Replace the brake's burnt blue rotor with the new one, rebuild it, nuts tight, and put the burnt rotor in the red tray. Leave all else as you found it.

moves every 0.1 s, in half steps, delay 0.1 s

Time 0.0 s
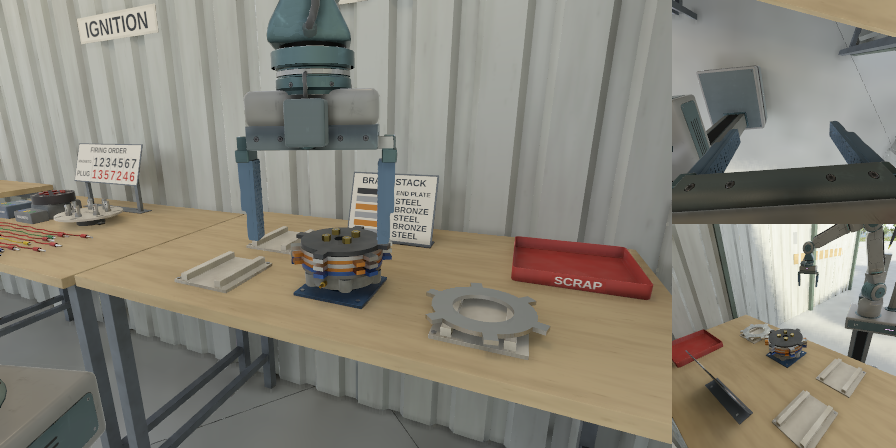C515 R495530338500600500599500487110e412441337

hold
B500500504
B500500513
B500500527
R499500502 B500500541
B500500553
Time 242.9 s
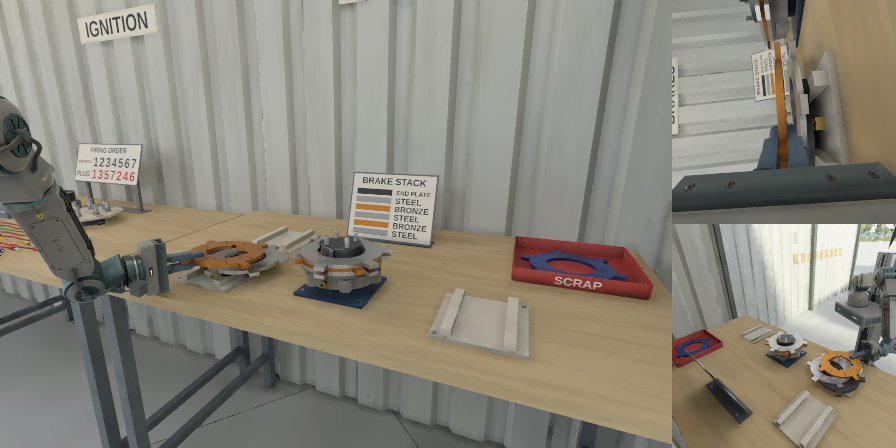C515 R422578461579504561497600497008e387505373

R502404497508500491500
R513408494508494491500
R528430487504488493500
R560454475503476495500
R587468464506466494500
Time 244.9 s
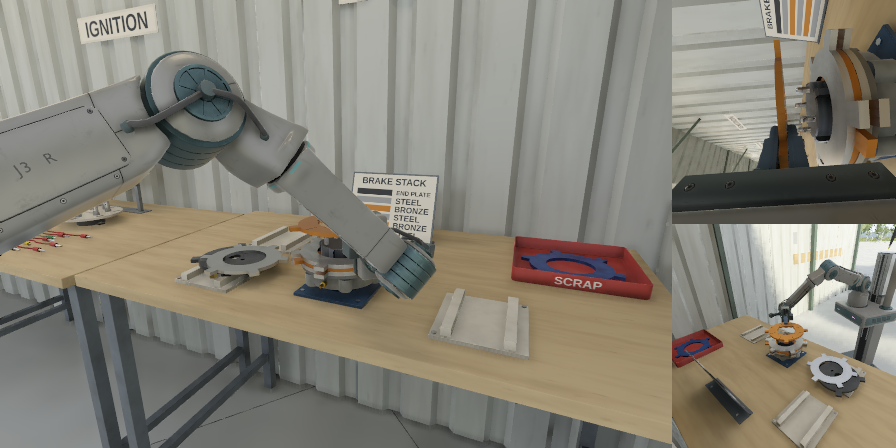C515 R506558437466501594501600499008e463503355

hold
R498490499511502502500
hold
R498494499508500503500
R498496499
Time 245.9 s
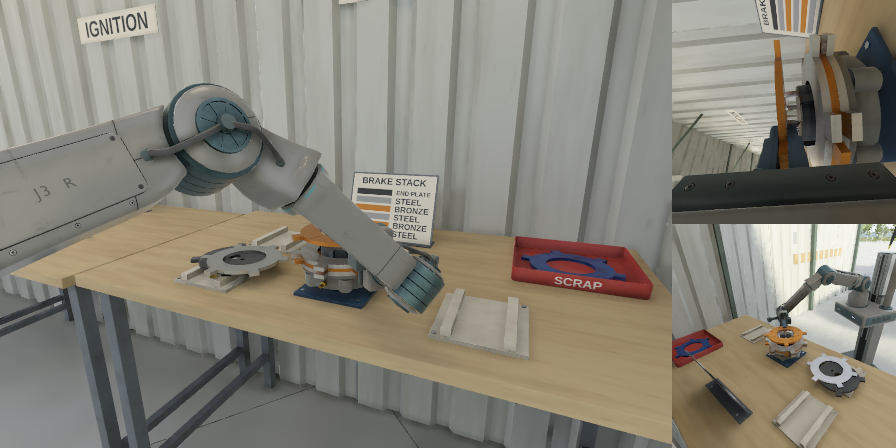C515 R506563438463500593500600500008e465508355

R499514497
R499508497
R498504499502500501500
R498502499494500498500
R498500499491500496500
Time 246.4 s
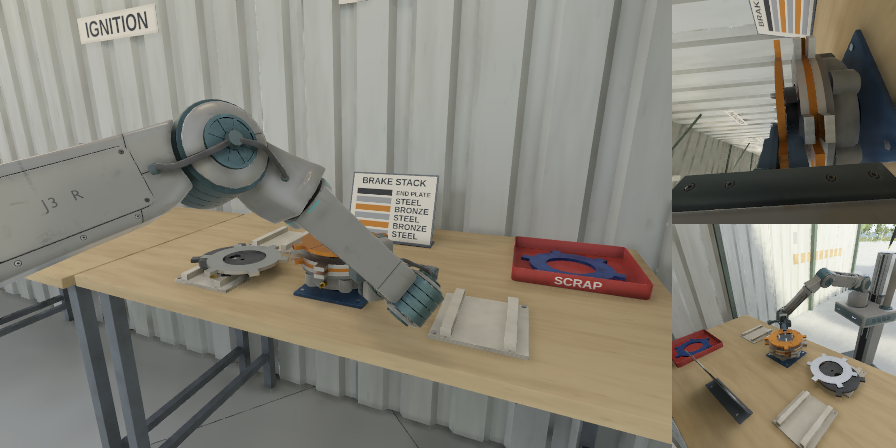C515 R506568438464502593501600499008e465510356

R499498497494500498500
hold
R499496497
hold
R499500497500500500510
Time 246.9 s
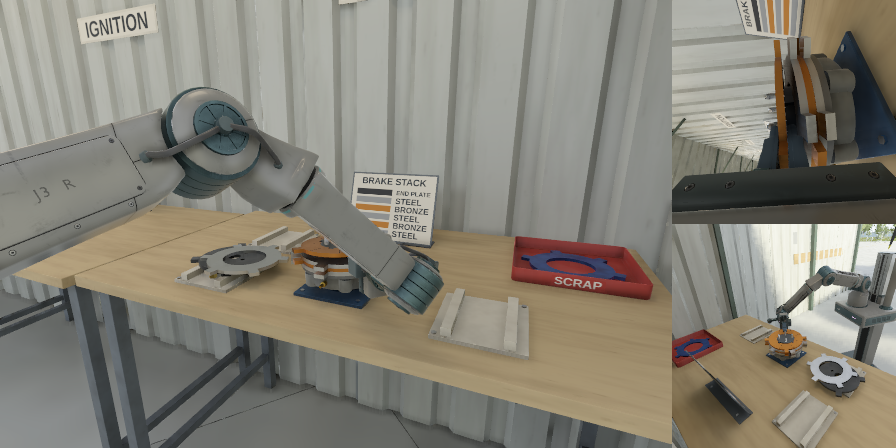C515 R506568438464509593503600492008e464508356

hold
R499500497
hold
hold
R505502489
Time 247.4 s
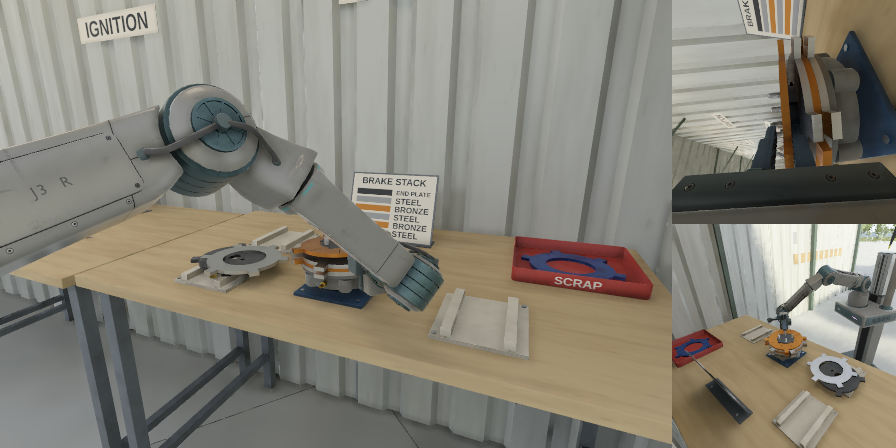C515 R506567438464509593503600492017e464508356

R506494480
R509494472
R513494470498500499500
R513494473497500498500
R512496475494500498500
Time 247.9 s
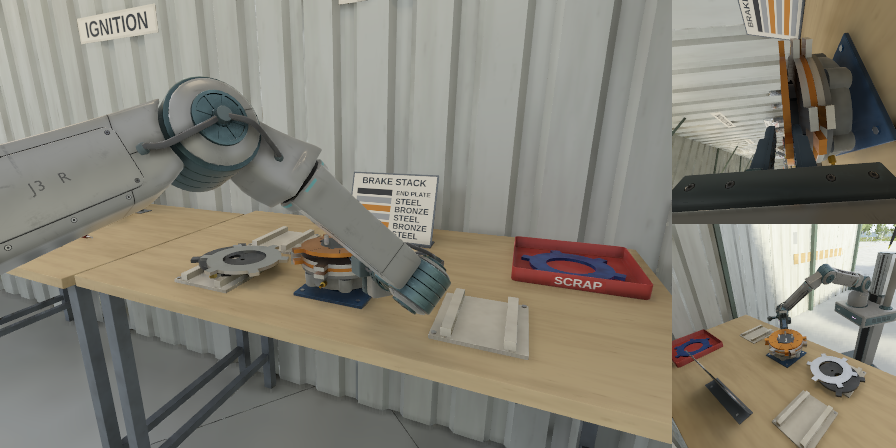C515 R508566433463510592504599490019e465506354

R507498478488500497500e492486502
R505502482483500493503e484482506
R503502485478500490500
R502504489473500489500
R503508492472500488500
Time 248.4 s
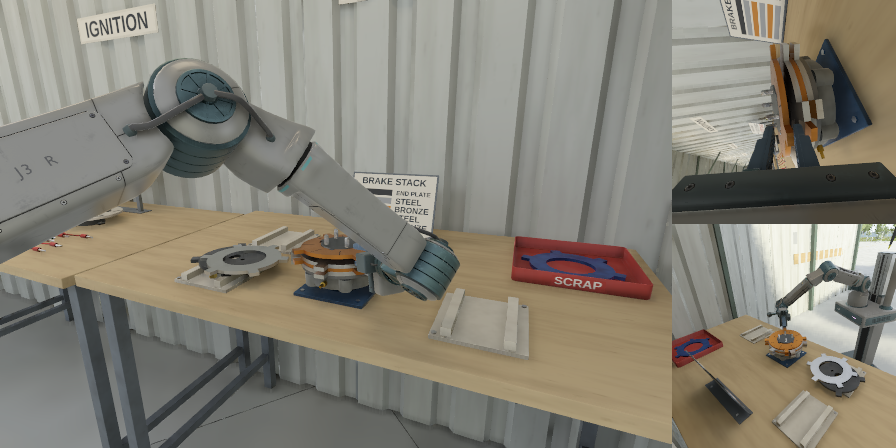C515 R510568429465528589510596474022e461501355

R502512494473500489500
R502510494483500493500
R502508494492500497500
R508506481
R506506466500500500500
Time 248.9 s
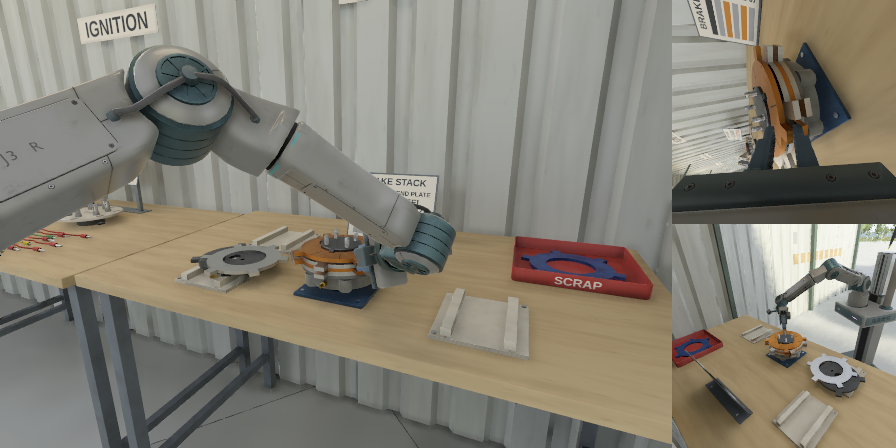C515 R510570427466542584515591461022e458499356

R471506461506498502500
R424500470514498504540e469468506
R390500496517496507540
R377502518519496508540
R377502540516496508518
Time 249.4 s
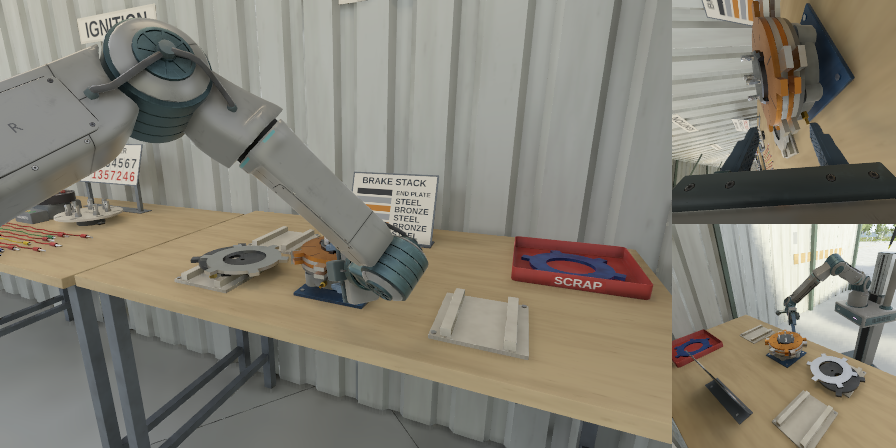C515 R490571423463530588512595472070e451491357

R380500557514496507500e446488524
R387500568513496506500e445498528
R393500573513498506500e449502526
R410500565509498504500e459504521
R432500551508498503500e468506515
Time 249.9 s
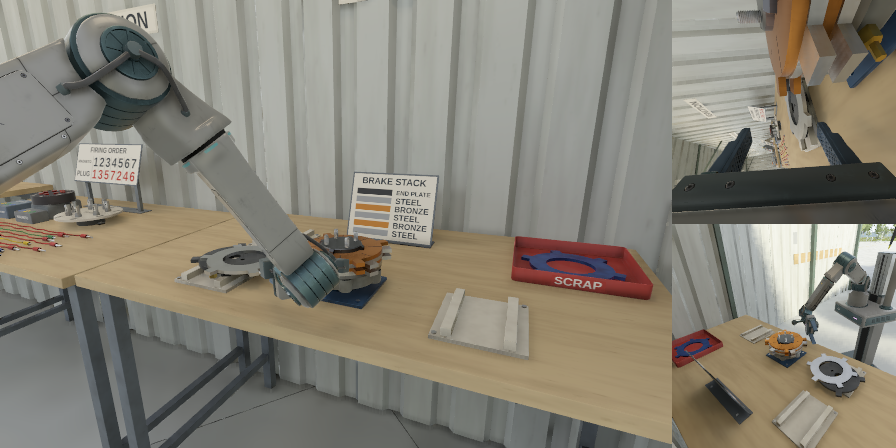C515 R461571440460518590507598484080e437490364

R464498529
R489500509
hold
hold
hold
hold
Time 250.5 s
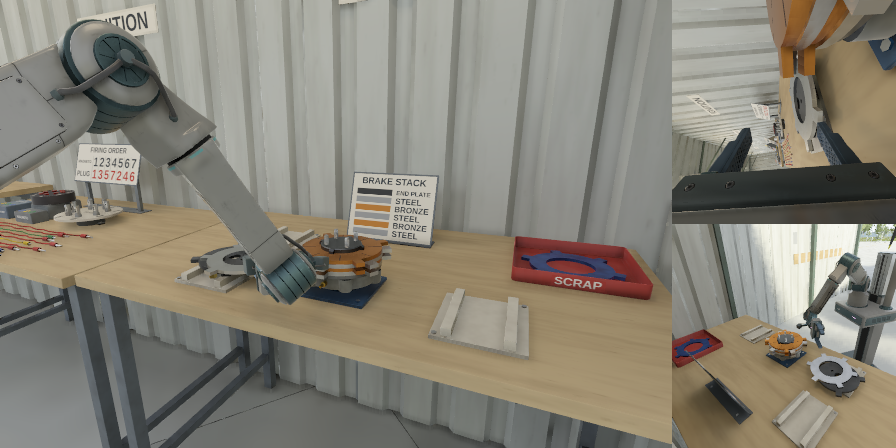C515 R456571444459516590507599486080e435491365

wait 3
R494518508509500504500
R491534518517500507500
R491540520519500511500
R490530522516500508500
R484516538509500504500
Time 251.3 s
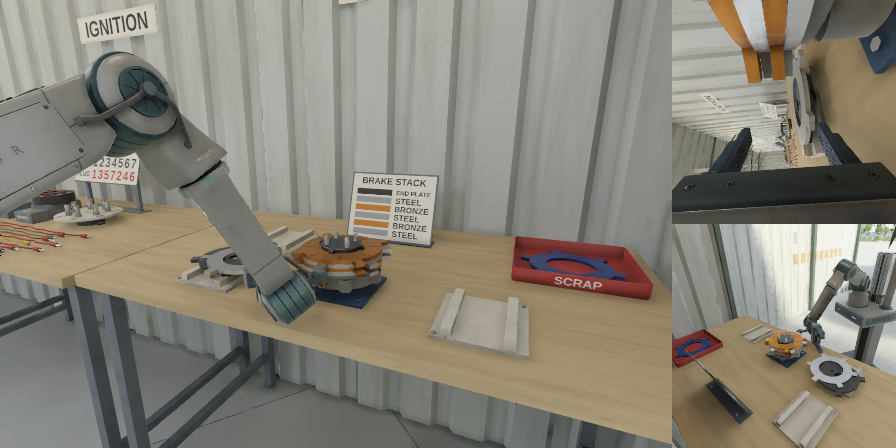C515 R455576447459505591502600495080e438499367

R475504558e483522515
R470500566e473516515
R469500564
R482500538
hold
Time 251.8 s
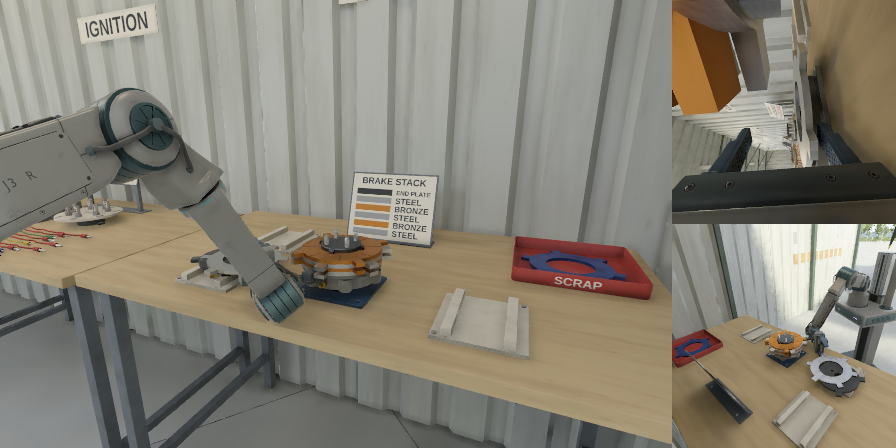C515 R448579462458500591500600500080e435508372

hold
hold
R500500500500502500460
R500500500500502500460
R500500500500500500460
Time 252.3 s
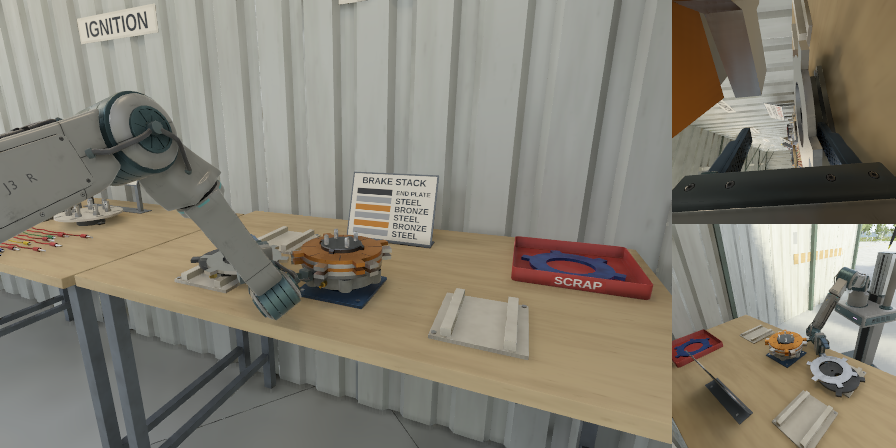C515 R447579462459501591500600499057e435507372

R500492500500500500460
R500492500500500500468
hold
hold
hold
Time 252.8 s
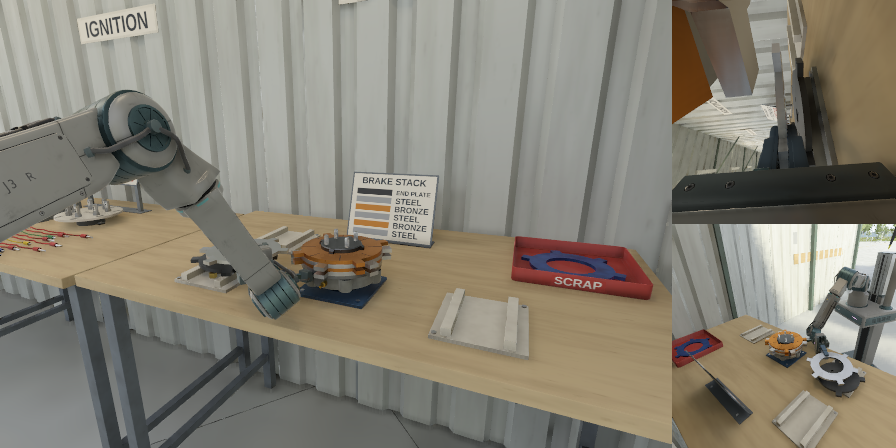C515 R447580463459504591501600496008e434506372

hold
hold
R501470498509500504500
R501448498
R499420497511500505500
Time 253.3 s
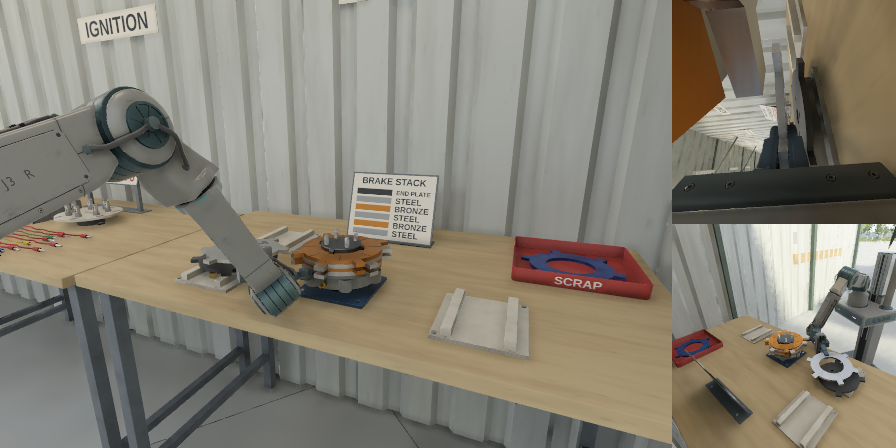C515 R448577463459504591501600496008e434503370

R499402497511500505500e491446482
R508406491512504503500
R520428477508510503500
R545456455505522503500
R570468436508534503500e505454472
